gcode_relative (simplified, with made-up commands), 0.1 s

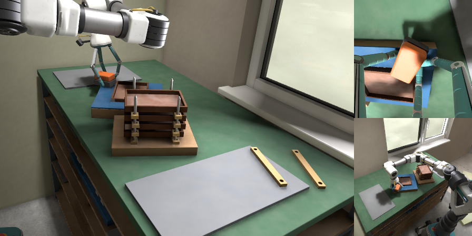R 461 -414 857, -13 -19 -97, 82 -58 1, 37, tips 0 -40 199, 8 16 194, 0 17 193. Base. Camera -738 -484 1290, 88 -17 -44, -15 -99 8

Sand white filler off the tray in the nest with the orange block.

G91 G1 X6.7 Y-0.4 Z1.2 A0.0 B0.0 C0.0 S21.6
M100 (middle) -1.5 0.0 0.6
